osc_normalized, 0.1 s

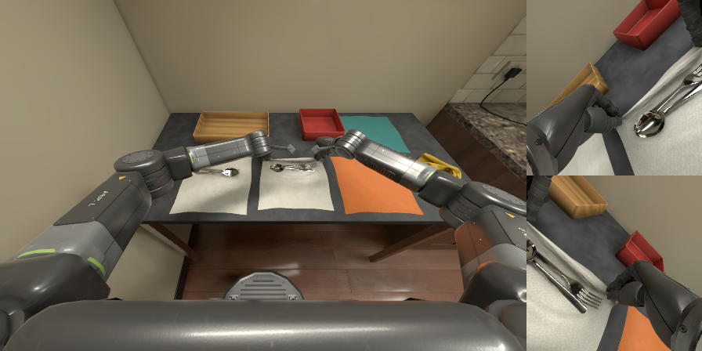R 589 -237 34, 9 0 -100, 98 17 9, 0, tips 15 42 126, 22 51 126, 2 48 125, -13 47 121, -28 49 109. L 590 -18 35, 9 0 -100, -98 17 -9, 0, tips 16 -40 125, 21 -51 126, 8 -49 126, -12 -47 122, -28 -49 109. Base. Head 0 53. Camera 69 -2 593, 60 0 -80, 0 -100 0

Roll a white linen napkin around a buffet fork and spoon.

[0.000, -0.003, 0.022, 0.003, -0.038, -0.002, 0.99, 0.000, 0.000, 0.000, 0.000, 0.000, 0.000, 0.000, 0.000, 0.000, 0.000, 0.000, 0.000, 0.000, 0.000, 0.000, -0.001, -0.001, 0.021, -0.001, -0.040, 0.001, 1.00, 0.000, 0.000, 0.000, 0.000, 0.000, 0.000, 0.000, 0.000, 0.000, 0.000, 0.000, 0.000, 0.000, 0.000, 0.000, 0.000, 0.000, 0.000, 0.000, 0.000]
